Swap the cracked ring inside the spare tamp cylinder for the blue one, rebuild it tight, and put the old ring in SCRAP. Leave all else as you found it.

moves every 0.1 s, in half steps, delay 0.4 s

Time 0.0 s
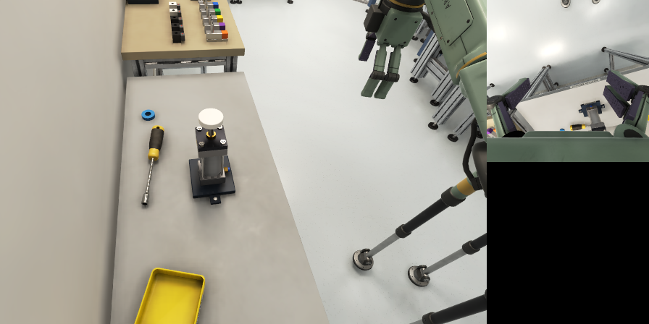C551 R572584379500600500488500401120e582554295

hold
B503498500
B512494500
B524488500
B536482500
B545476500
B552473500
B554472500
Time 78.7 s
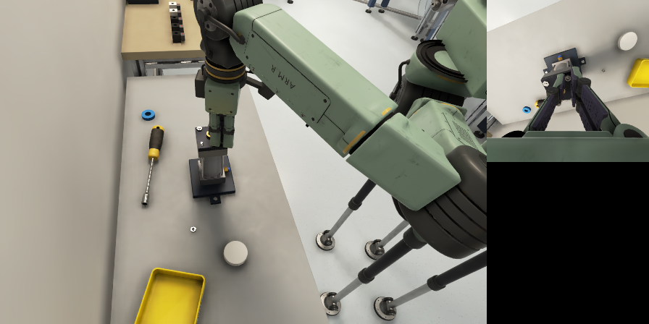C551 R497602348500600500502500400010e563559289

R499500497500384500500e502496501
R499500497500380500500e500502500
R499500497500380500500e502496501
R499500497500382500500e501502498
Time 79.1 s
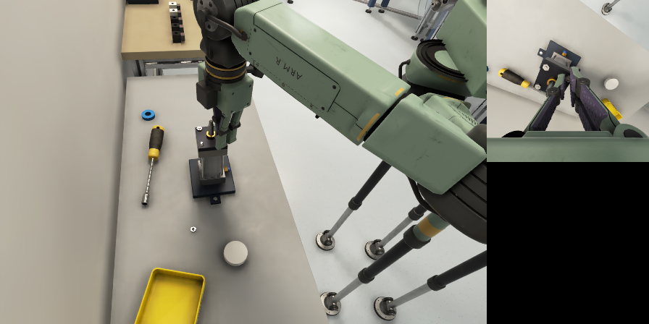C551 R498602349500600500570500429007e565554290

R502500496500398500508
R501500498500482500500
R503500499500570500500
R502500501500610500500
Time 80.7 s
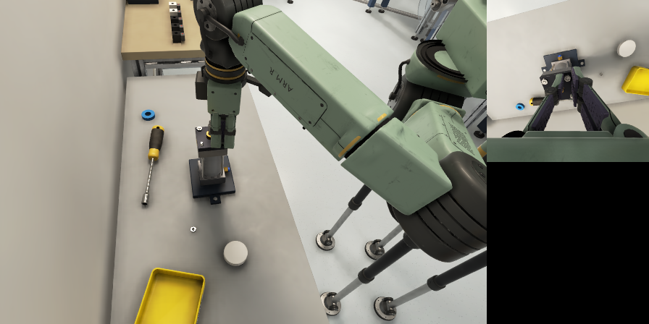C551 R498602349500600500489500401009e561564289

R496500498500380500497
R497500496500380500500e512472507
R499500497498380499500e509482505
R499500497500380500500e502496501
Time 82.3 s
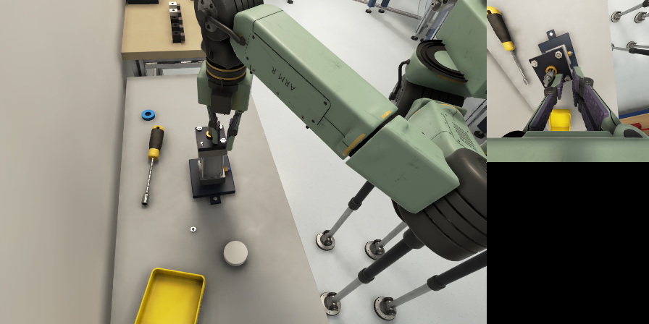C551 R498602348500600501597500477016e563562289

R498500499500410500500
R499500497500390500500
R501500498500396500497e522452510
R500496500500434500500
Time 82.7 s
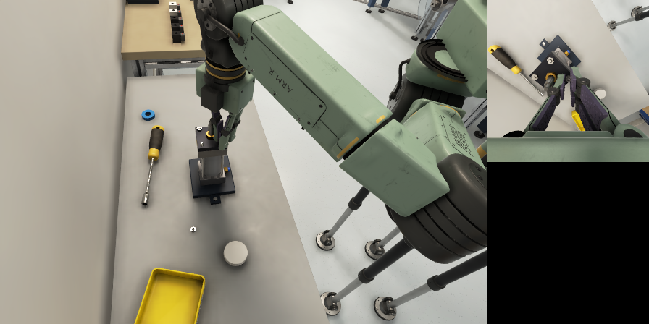C551 R497602348500600500590500457008e562562289

R500494500500476500500
hold
hold
hold
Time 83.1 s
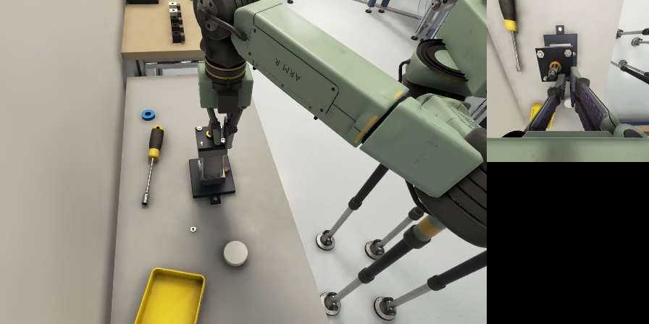C551 R497602348500600500597500524007e566553291

hold
hold
R500502500
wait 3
R500484500
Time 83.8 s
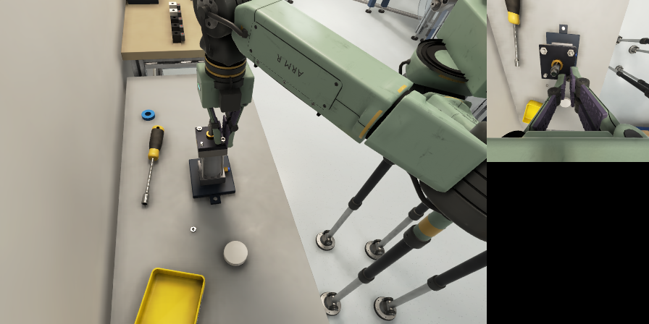C551 R497601348500600500597500526006e566553291

R500466500
R500450500
R501446498500502500500
R501454489500512500500
R500470475500522500500
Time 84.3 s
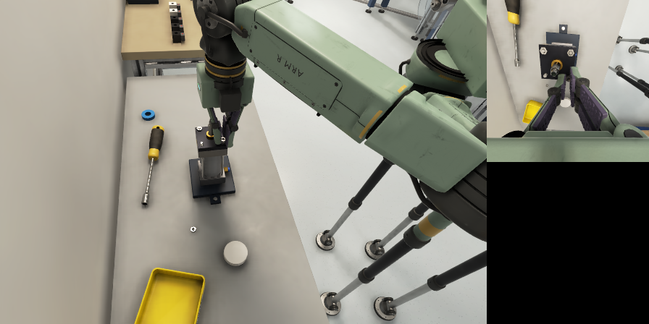C551 R497599348500600500597500526006e566552291

R498488449500528500500
R497504426500530500500
R500522416500532500500
R500542420498532499500
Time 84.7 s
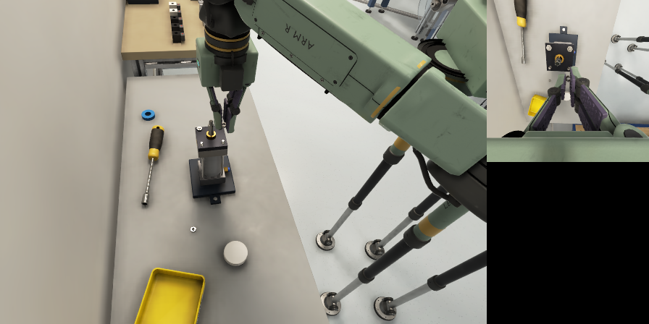C551 R498589347500600500598500522006e566549292

R499568431498532499500e531536476
R498586444500530500500e536526481
R500600459500530500500e527538480
R500608475499530502500
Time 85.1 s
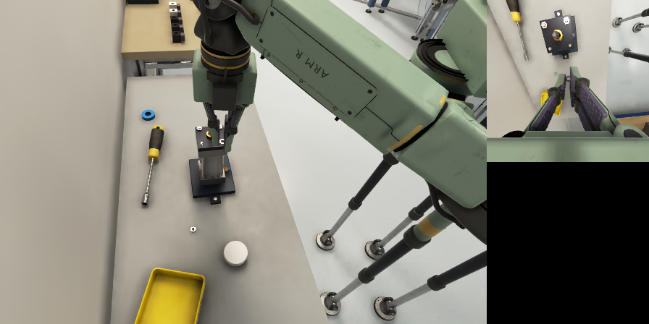C551 R497591331500600501600500496006e572559286

R499614488499526502500
R500612496500518500500
R501594498
R500578500499502502500
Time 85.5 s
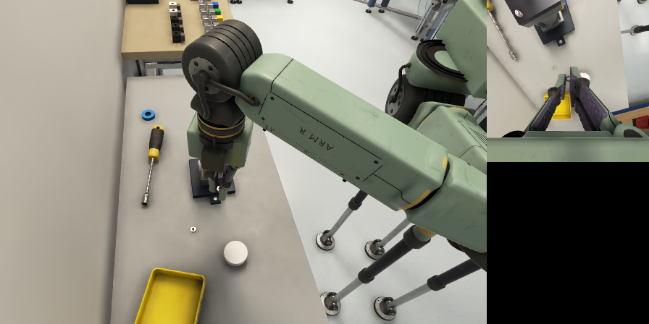C551 R497611320500600501596500473006e578568281

R500552500
R500534500500500500509
R500516500
hold
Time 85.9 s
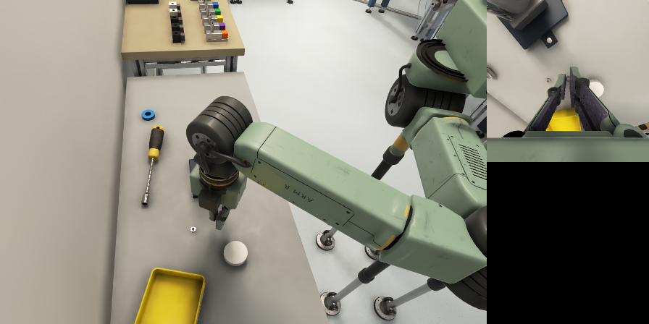C551 R497633319500600501593500463006e578579279

hold
hold
hold
R500474500
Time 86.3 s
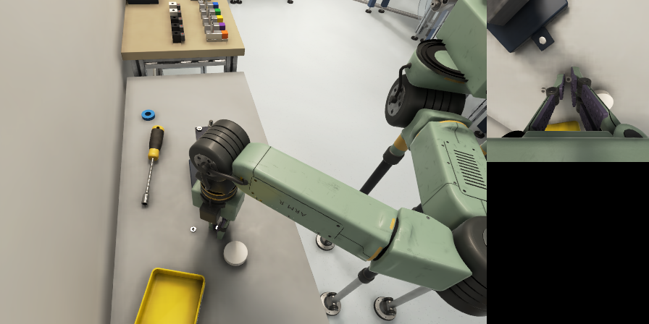C551 R497640319500600500593500463016e578581279

R500444500
R501414498
R500390500
R502378505
R500376513498498499500
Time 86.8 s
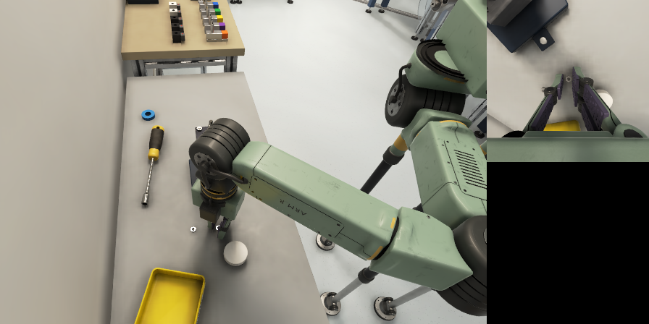C551 R497636319500600501593500463016e578578279

R499384531498496499500
R497398551
R497418573501498498500
R496438596501498498500
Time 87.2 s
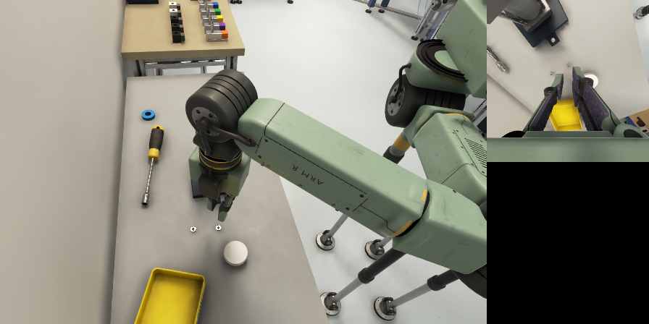C551 R497612320500600500593500463016e577565282

R496464612500498500500
R497486614500498500500
R497500598502496501500
R498512576
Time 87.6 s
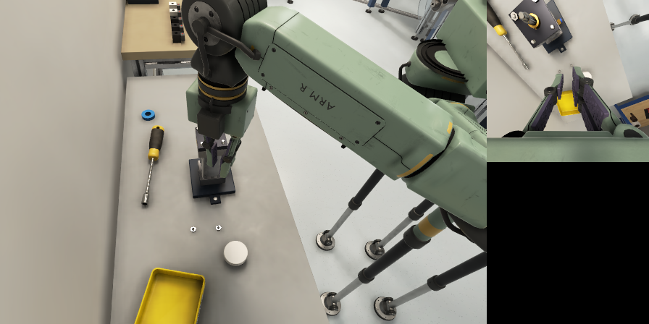C551 R497591332500600500594500465016e569554289

R500526543
R499540518
R499552502
R500558500e501520489
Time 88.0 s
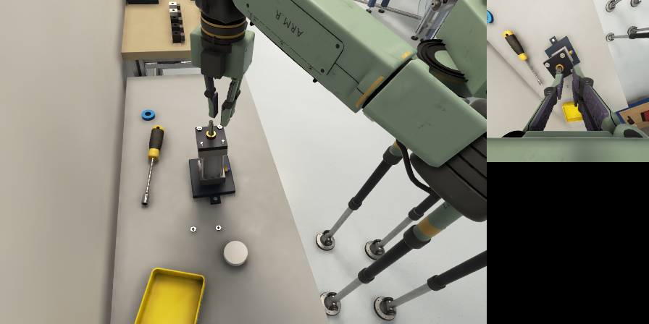C551 R496588355500600500594500467016e560549296

R500546500
R500528500
R500514500
hold
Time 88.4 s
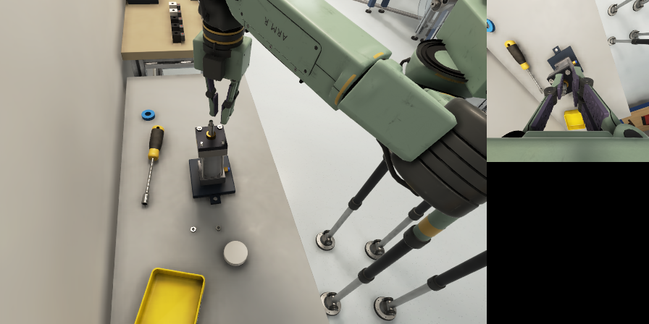C551 R496596359500600500594500467016e558552295

hold
R498502499501498498491
R496502498501492498500
R496500498500456500500e498502499
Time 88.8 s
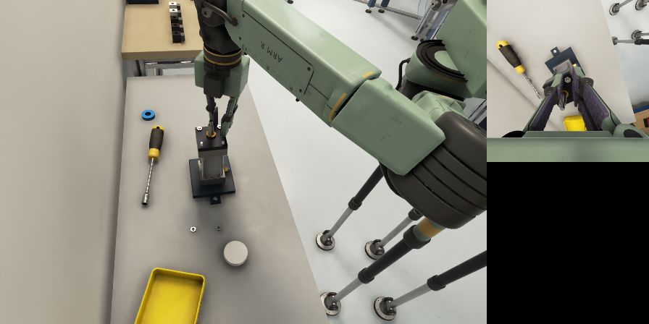C551 R496603359500600500594500467016e558554294

R499500497500416500500e503498499
R501500498500396500500e499506497
R502500496500392500497e503498499
R501500498500394500500e501502498
